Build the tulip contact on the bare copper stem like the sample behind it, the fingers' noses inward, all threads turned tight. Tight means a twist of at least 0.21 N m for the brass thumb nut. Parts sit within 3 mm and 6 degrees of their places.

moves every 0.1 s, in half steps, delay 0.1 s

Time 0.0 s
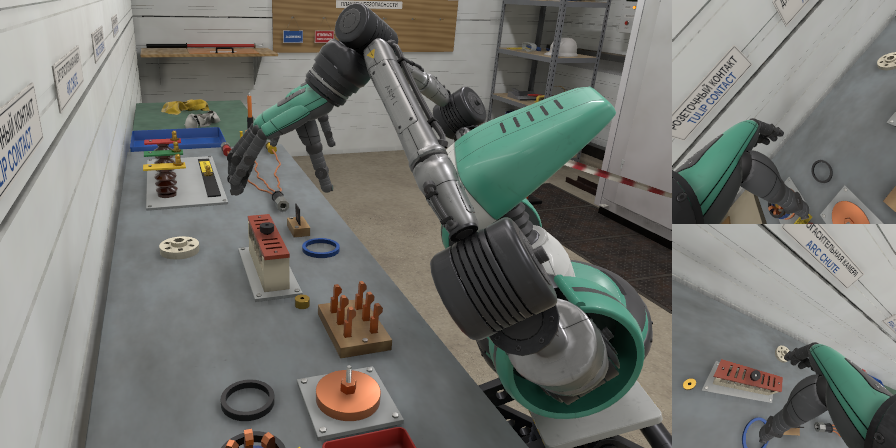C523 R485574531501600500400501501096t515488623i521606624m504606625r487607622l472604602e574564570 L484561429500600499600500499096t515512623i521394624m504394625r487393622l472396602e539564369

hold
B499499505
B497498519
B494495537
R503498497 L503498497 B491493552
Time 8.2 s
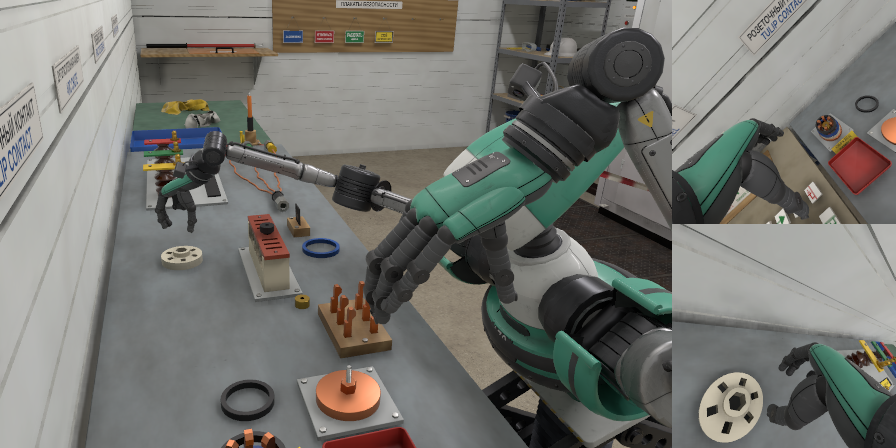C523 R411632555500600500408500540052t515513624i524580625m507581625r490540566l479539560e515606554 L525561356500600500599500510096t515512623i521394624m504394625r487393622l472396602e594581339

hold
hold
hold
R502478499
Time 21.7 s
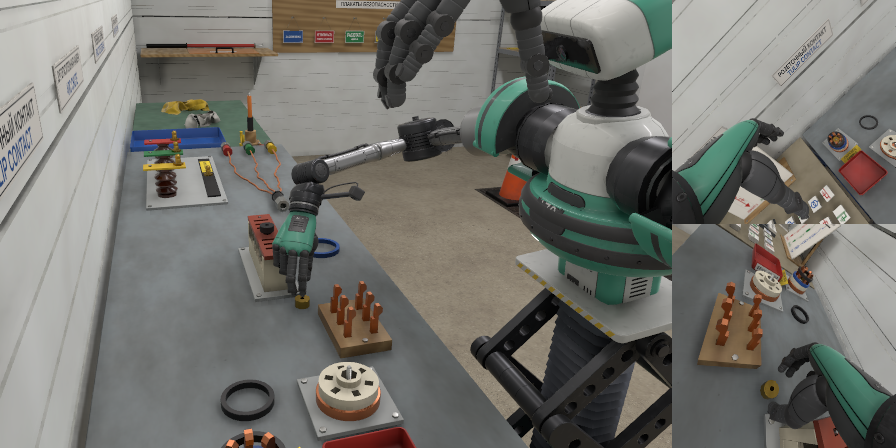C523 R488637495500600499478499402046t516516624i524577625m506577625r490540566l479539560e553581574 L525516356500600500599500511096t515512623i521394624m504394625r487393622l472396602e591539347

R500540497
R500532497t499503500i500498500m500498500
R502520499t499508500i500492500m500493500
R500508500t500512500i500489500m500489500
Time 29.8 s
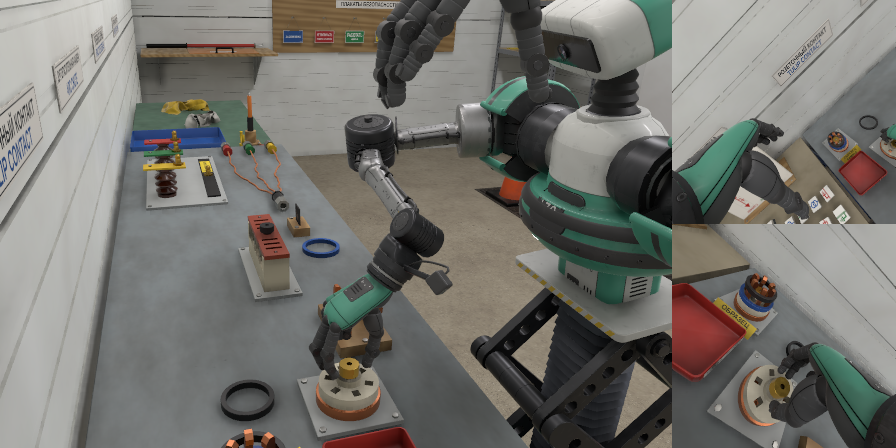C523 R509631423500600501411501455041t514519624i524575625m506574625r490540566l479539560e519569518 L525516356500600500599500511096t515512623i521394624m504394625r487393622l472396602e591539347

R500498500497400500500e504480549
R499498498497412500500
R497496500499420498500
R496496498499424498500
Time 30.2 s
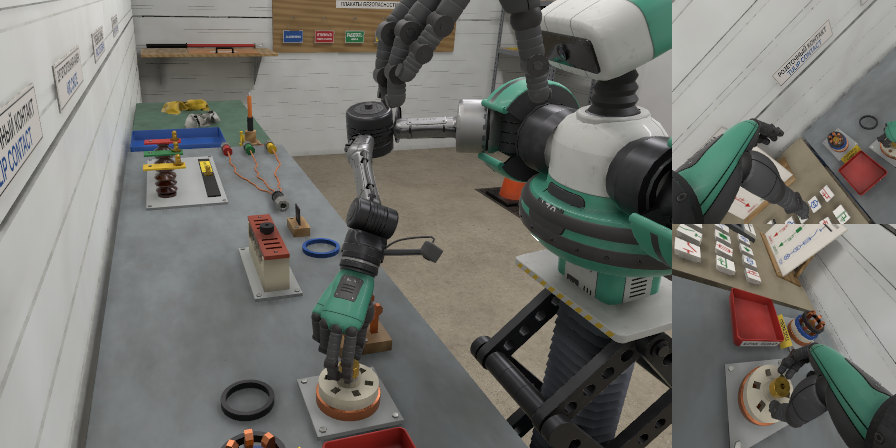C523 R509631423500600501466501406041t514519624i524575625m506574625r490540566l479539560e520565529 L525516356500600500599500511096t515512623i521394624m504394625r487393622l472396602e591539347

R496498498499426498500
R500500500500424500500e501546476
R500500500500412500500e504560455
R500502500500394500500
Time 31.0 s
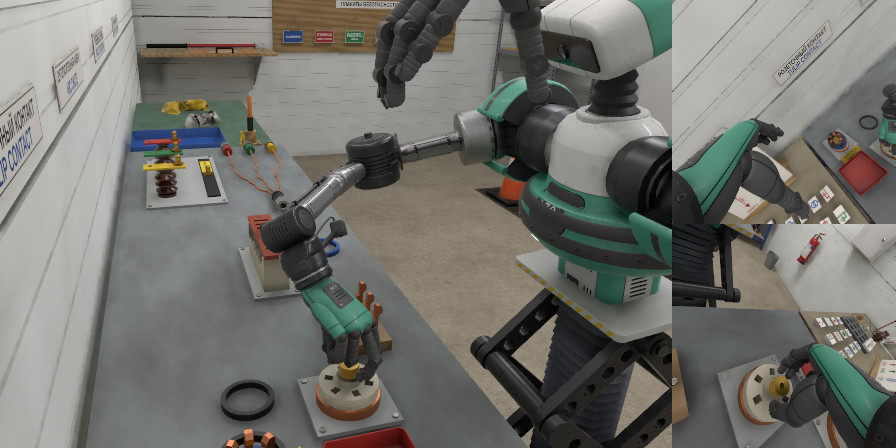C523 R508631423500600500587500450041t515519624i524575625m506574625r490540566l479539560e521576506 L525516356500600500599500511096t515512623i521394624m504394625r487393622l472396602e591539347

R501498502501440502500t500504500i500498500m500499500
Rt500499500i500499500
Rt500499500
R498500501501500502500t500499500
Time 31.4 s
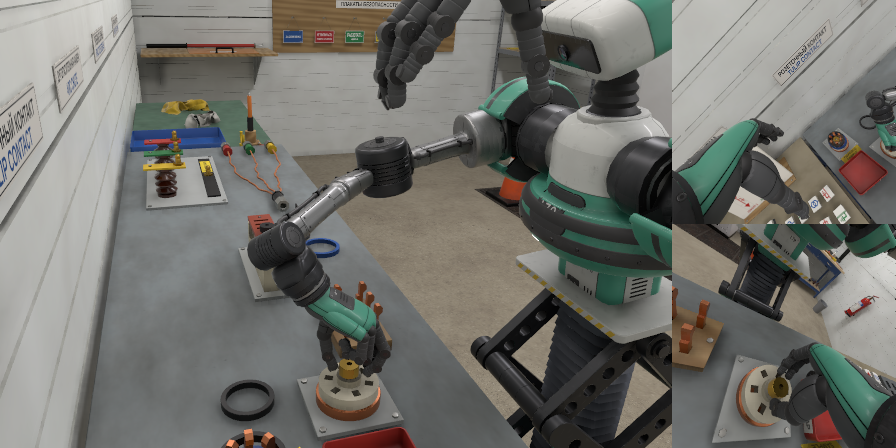C523 R509630423501600499600499493037t515522624i524573625m506573625r490540566l479539560e524574492 L525516356500600500599500511096t515512623i521394624m504394625r487393622l472396602e591539347

hold
R500500500i500499500
Rt500505500i500495500m500496500
R498502501
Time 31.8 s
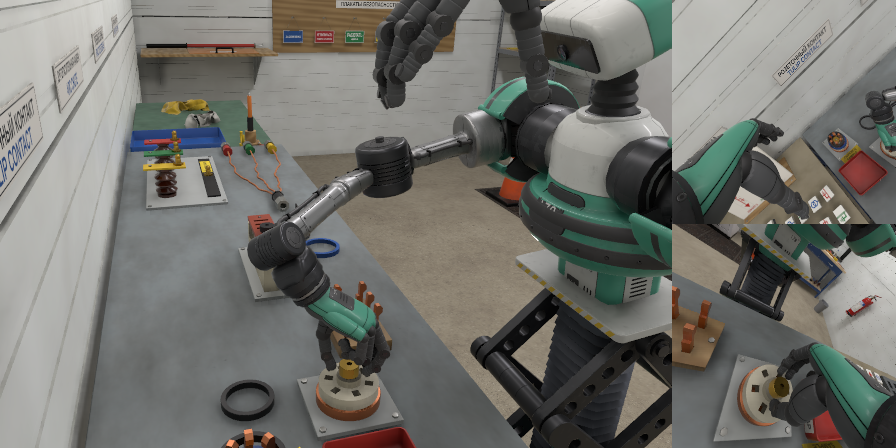C523 R509631423500600500600500493038t515520624i524573625m506573625r490540566l479539560e524574491 L525516356500600500599500511096t515512623i521394624m504394625r487393622l472396602e591539347

Ri500495500m500496500
R500502500t500504500i500495500m500496500
R500502500501524502500t500504500i500499500m500496500
R500500500501556502500t500501500i500499500m501500500
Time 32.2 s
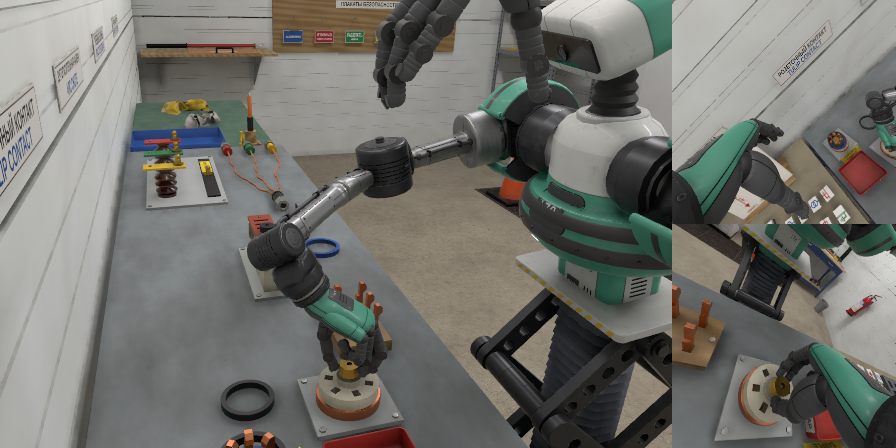C523 R508631423500600500600500493028t515525624i524567626m506568625r490540566l479539560e524574491 L525516356500600500599500511096t515512623i521394624m504394625r487393622l472396602e591539347

R498500501498586501500t501512497i499493498m500496498r500500499l500501498e477512599
R498500501497606500500t503522493i498488496m500491496r500500497l500500497
R500498503499612498500t503526490i498485495m499488495l501500497e490500617
R498498501499612498500t504525491r500500497l501500497
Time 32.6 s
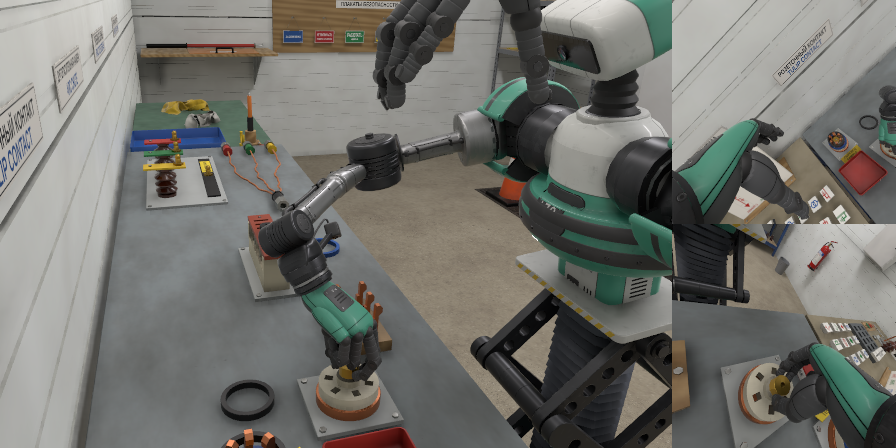C523 R508632423499600501580501439023t514528624i524567625m506566624r490540565l479539558e520576510 L525516356500600500599500511096t515512623i521394624m504394625r487393622l472396602e591539347

R500496500497604500500t504525491i497483495m500488496r500500497
R502496499497594500500r500500497l500500498
R500496497497586500500t503523492i497485496m500490497r500500497l500500498
R499498498498582501500t503521493i498487496m499491497l500501498
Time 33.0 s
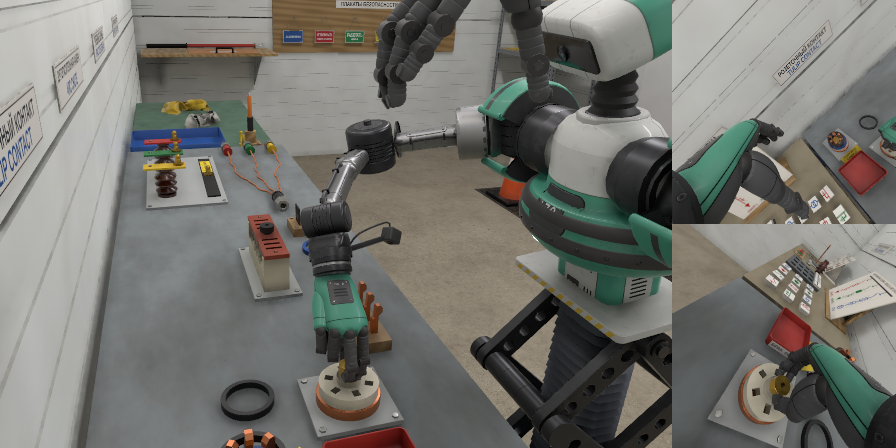C523 R509632423500600501515501401022t515529624i524566625m506565624r490540561l479539555e520573527 L525516356500600500599500511096t515512623i521394624m504394625r487393622l472396602e591539347

R499498498500582500500t503518495i498489497m500493498r500501497l500501498
R499498498500586500500t503515496i499491497m500495498l500501498
R499498498500596500500t503513497i499492498
R499498498500606500500t502511497i499493498m500497499r499501499l500501499
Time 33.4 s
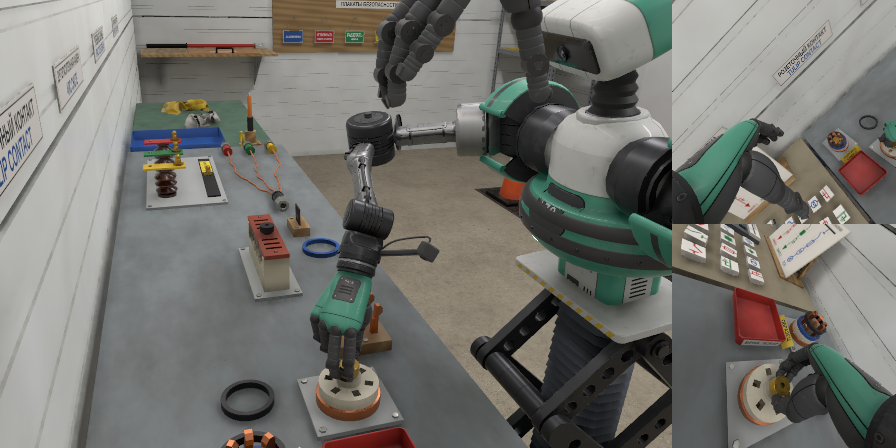C523 R509632423500600501455501411023t515528624i524566625m506565625r491541558l479540552e520571529 L525516356500600500599500511096t515512623i521394624m504394625r487393622l472396602e591539347

R500498497500614500500
R502498499500616500500r499501499l500501499
R499500498500618500500t503514496i498492498m500496498r500501499e510526399
R499500498502616499500t504516496m500495498r500502499
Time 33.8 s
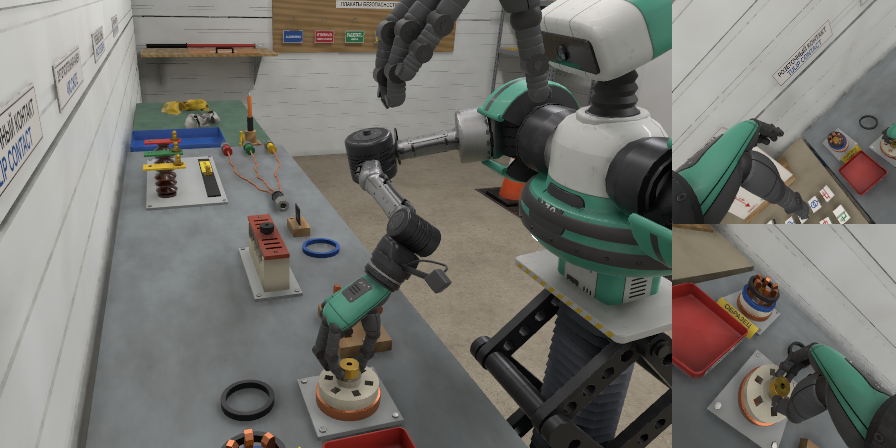C523 R509631423501600499404501472024t514527624i524565625m506565625r490542557l478541551e520577515 L525516356500600500599500511096t515512623i521394624m504394625r487393622l472396602e591539347

R502498499503604500500t505518495i498492498e520508404
R503498500503588500500t504515496i499494498e514478419
R502498499503554500500t502505499i500497499m500498499r500499500e507468448
R500496500502516499500t500499500i500499500m500500499e499472480
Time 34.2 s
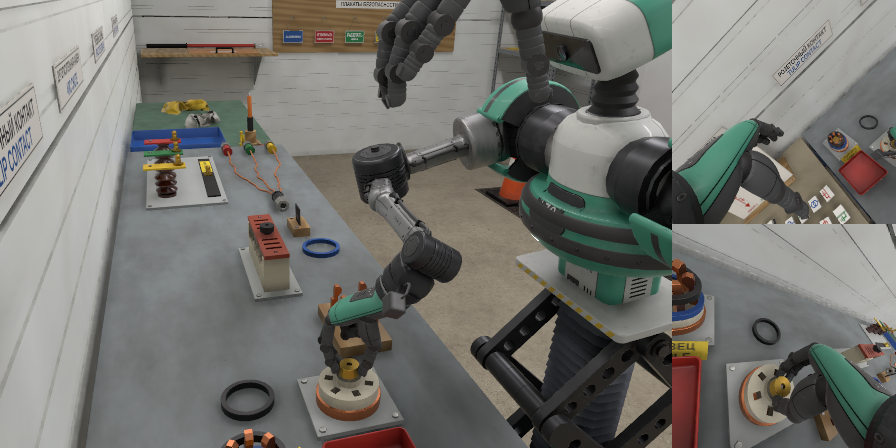C523 R509631423500600499411500546023t513527624i524565626m506566625r490543556l478542551e523578496 L525516356500600500599500511096t515512623i521394624m504394625r487393622l472396602e591539347

R500496500502474499500t500498500i500501500m500501500e489466514
R500496500502438499500t500497500i500501500m500501500
R501496502502410499500t500497500i500502500m500502500
R501498502500392500500t500495500i500506500m500504500r500500501l500500501
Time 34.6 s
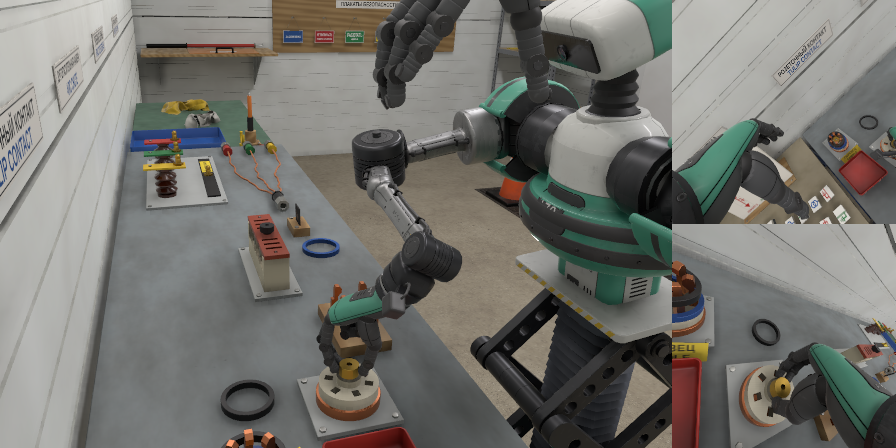C523 R508631422500600499406500533028t513524624i524566626m506568625r490542556l478542551e521571498 L525516356500600500599500511096t515512623i521394624m504394625r487393622l472396602e591539347

R500500503500386500500t501495500i500508500m500506500r500500503l501497503
R500500503501384502500t502496500r500499503l501498505
R498500501501388502500t502498500m500503500r500498506l500499503e500478582
R498498501500392500500r500500504l500500502
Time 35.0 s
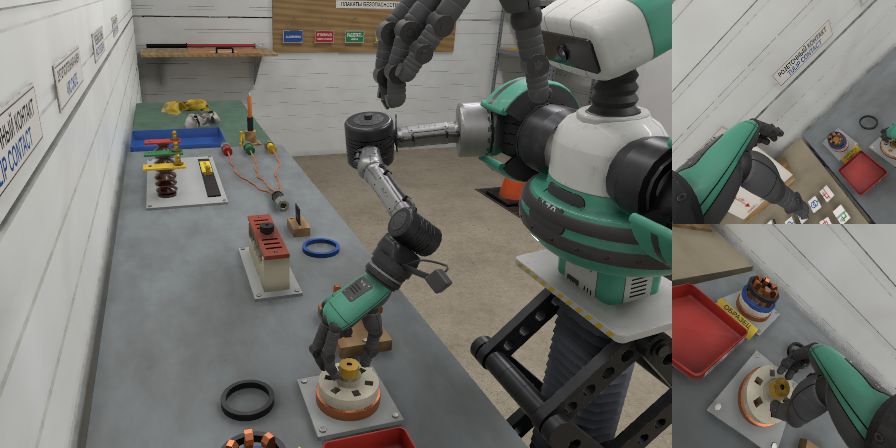C523 R509631423500600501412501452040t514519624i524574626m506573625r490542559l479539554e519568518 L525516356500600500599500511096t515512623i521394624m504394625r487393622l472396602e591539347

R498498501499404498500r500500504l500501503
R498500501499416498500r500500502l500500503
R498500501499424498500r500500502
R497498500499426498500r500500502l500500502
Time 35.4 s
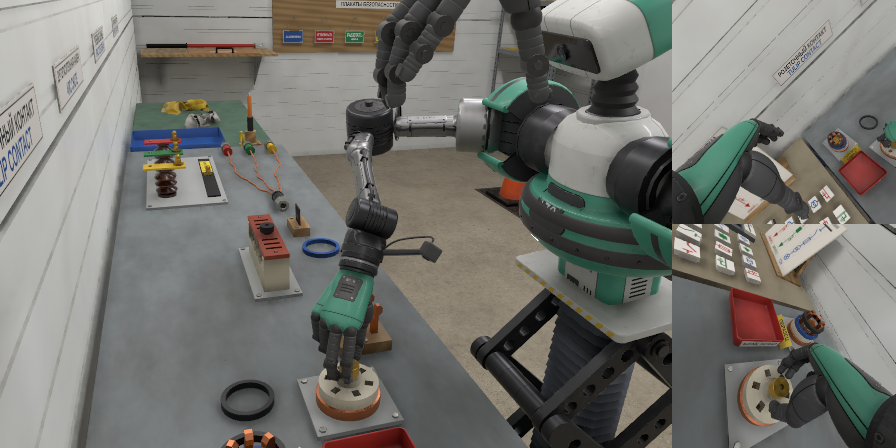C523 R509631423500600501466501406041t515519624i524575626m506574625r490541564l478540557e520564528 L525516356500600500599500511096t515512623i521394624m504394625r487393622l472396602e591539347

R497498500500426500500l501500501
R499500498500426500500r500499501l501500501e502548477
R500502500500418500500
R501502502500402500500l500499501
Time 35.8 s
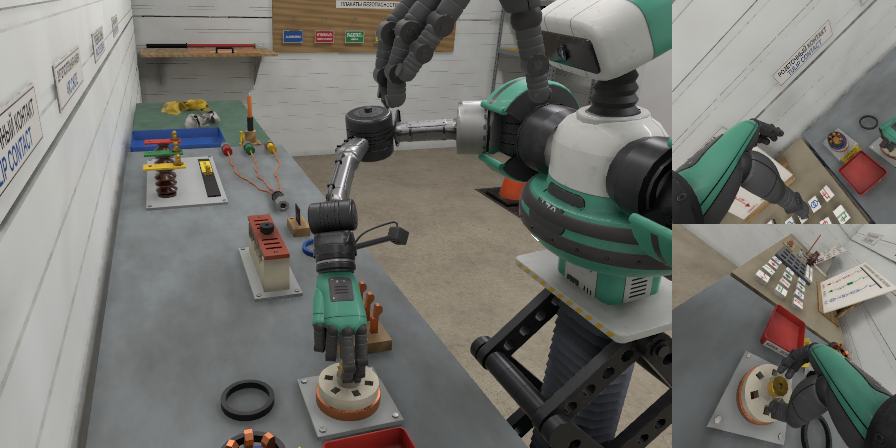C523 R508631423500600501520501402041t515518624i524575626m506574625r490541566l479540559e520569526 L525516356500600500599500511096t515512623i521394624m504394625r487393622l472396602e591539347

R500500500500390500500
R502500499500386500500
R502500499501390502500t500501500i500498499
R500500500501404502500t501508499i499495499m500497500r500500499l500501499
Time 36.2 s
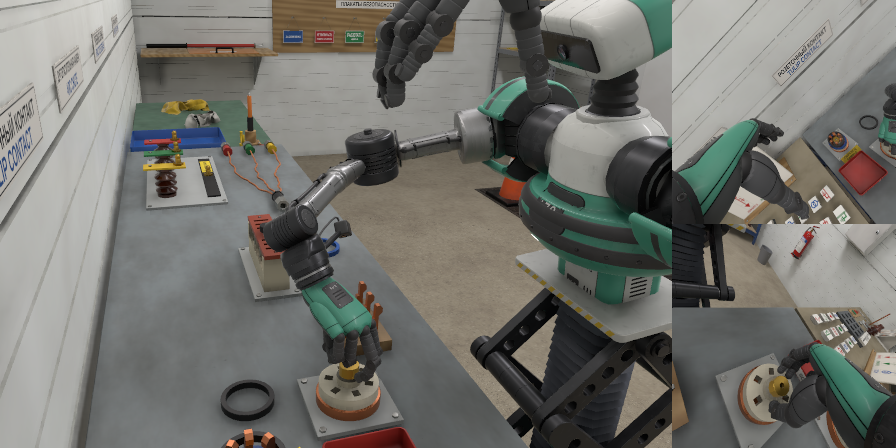C523 R508631423500600500583500445041t515518624i524575626m506574625r490540566l478539560e520575508 L525516356500600500599500511096t515512623i521394624m504394625r487393622l472396602e591539347

R501498502501430502500t500501500i500499500m500500501r500500501
R501498502501464502500t500508499i499496500m500496500r500500499
Rt500498500i500501500m500500501r500500501l501500501
Rt500498501i500501500m501500500
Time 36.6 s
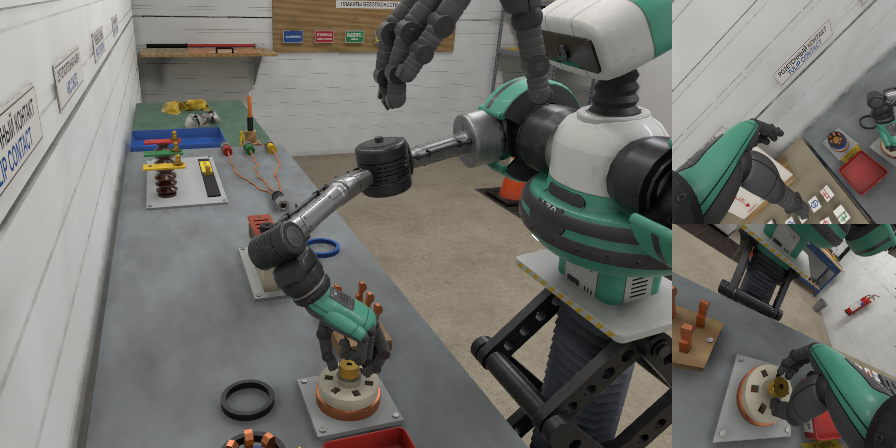C523 R509631423500600499600500494035t515523624i524572625m506573625r490540566l478540559e524574492 L525516356500600500599500511096t515512623i521394624m504394625r487393622l472396602e591539347

R498500501t500496501m500501500
hold
R500500500t500502500i500499500m500497500
Rt500506500i500496500m500495500
